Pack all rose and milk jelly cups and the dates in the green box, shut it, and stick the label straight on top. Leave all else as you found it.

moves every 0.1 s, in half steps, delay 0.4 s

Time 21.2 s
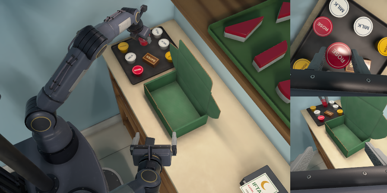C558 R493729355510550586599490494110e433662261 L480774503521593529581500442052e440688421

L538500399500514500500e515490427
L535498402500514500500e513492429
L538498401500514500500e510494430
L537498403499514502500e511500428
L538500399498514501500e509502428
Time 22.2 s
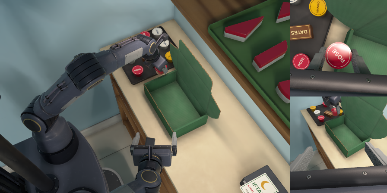C558 R493729355510550586599490494110e433662261 L500769451527593523564500423052e443678384

L535500402498514499500e500522431
L537500403498514499500
L536506406500514500500
L528532421500510500500
L523562438500508500500
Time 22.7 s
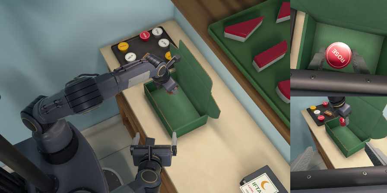C558 R493729355510550586599490494110e433662261 L511769424530593520554500416052e442681365

L512582468
L503588488
L496568501
L495546503499502498510
L498522501
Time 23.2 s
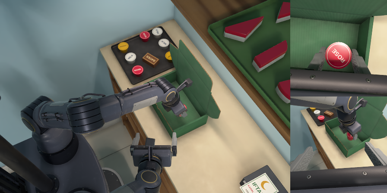C558 R493729355510550586599490494110e433663261 L519779403531593517546501411052e444687352

L498506501500500500500
hold
hold
hold
hold
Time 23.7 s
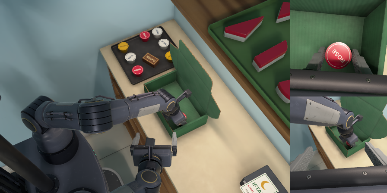C558 R493729355510550586599490494110e433663261 L519793403532593516545500411061e449693354

hold
L497498503
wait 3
L498472501
L496442507501500498506
L490426528503498497500
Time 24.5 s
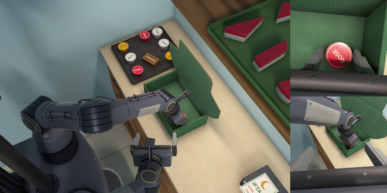C558 R493729355510550586599490494110e433663261 L519793403532593516545500411062e449693354

L482424555504496493500
L476446581507494490500
L472474596508494488500
L469488605508494488500
L469494604508492488500
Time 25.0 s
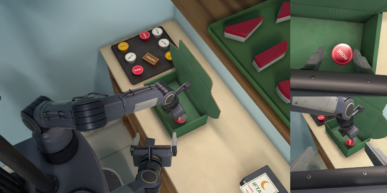C558 R493729355510550586599490494110e433663261 L518781407533593518546501411062e446689354

L469496604510492486500
L469496605510492486500
L467498605508492488500
L467498603508494488500
L470496602510494486500
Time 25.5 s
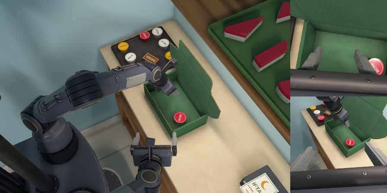C558 R493729355510550586599490494110e433663261 L511775433542587527552501414068e442680369

L470496600510492486500
L472498600508492488500
L476500603508494488500
L482506603508494486500
L489510601508494486500
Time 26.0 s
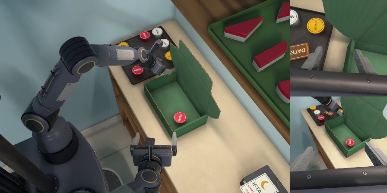C558 R493729355510550586599490494110e433663261 L503775462550578537557502418068e436674396

L498514604510492486500
L506520598508494488500
L508520584505494489500
L508518565505496491500
L507510533504498493500
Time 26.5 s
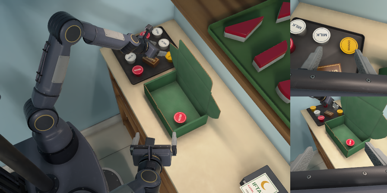C558 R493729355510550586599490494110e433663261 L499777490556569546563501422068e420680430

L501504511
hold
hold
hold
hold
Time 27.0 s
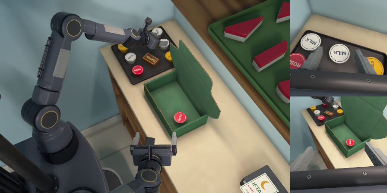C558 R493729355510550586599490494110e433663261 L501781508559562552566500425068e415693446

hold
L502498494
hold
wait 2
L508520507
L517542513
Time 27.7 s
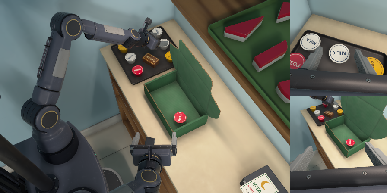C558 R493729355510550586599490494110e433663261 L501781507559562552566500425068e415694447

L520550516
L519542514
L510524507
L502506501
hold
